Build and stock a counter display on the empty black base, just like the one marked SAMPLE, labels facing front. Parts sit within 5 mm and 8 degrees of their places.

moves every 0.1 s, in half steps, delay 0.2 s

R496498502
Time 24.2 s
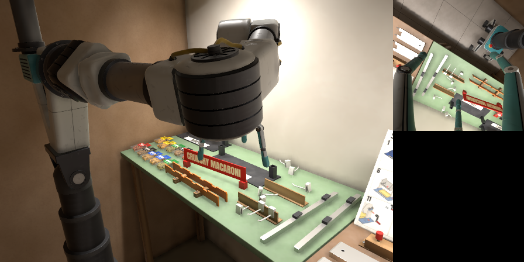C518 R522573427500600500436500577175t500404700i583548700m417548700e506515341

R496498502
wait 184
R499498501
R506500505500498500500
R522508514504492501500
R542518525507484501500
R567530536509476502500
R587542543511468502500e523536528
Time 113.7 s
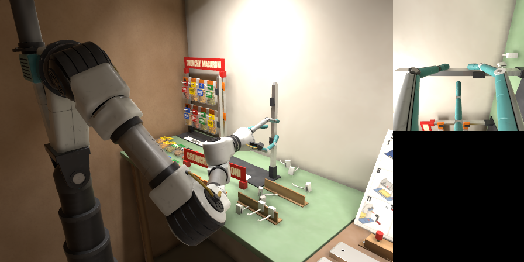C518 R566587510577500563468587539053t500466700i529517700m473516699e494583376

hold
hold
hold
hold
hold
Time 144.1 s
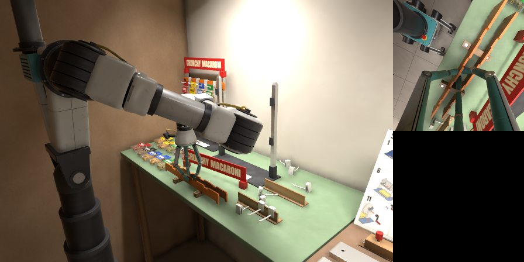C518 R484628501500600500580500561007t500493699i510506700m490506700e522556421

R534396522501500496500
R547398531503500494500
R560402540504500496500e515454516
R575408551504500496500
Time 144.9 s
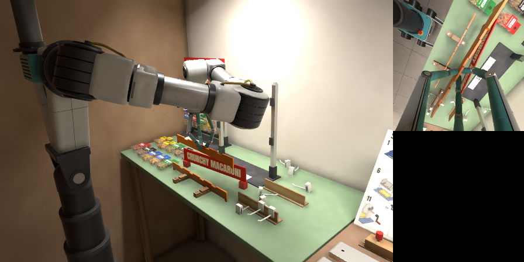C518 R500600512503600503580495560007t500493699i510506700m490506700e527541427

R616438580505502494500
R615450578505502494500
R608464575505500494500
R595480568
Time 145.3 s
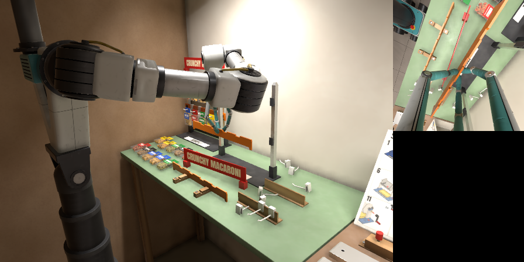C518 R519589524505600504580493560007t500493699i510506700m490506700e528533434

R583494560
R565502547
R546506536
R525504520
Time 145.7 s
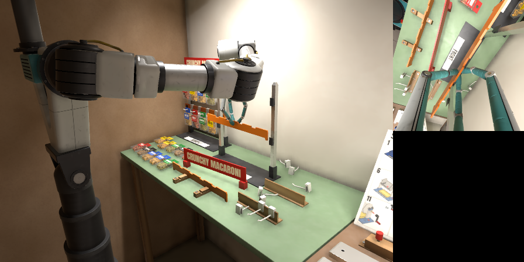C518 R534586535507600505580491560007t500493699i510506700m490506700e526527442

R510500509
R503498503
hold
R497498500501500499500
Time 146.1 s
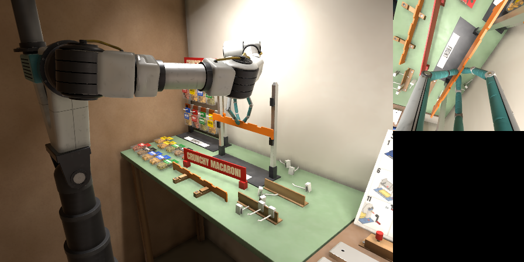C518 R539587538507600506580491560007t500493699i510506700m490506700e524526446

hold
hold
hold
hold
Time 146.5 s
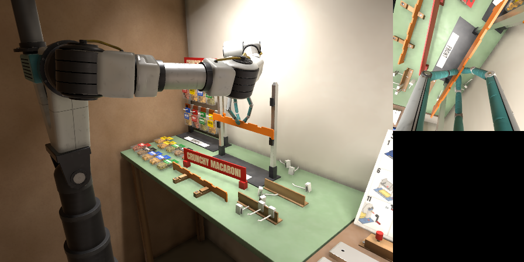C518 R539587539508599506580490560007t500493699i510506700m490506700e525526446

hold
hold
hold
hold
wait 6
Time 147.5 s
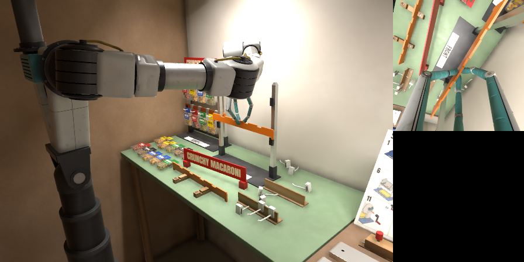C518 R539587539508599506580490560007t500493699i510506700m490506700e525526446

hold
hold
hold
hold
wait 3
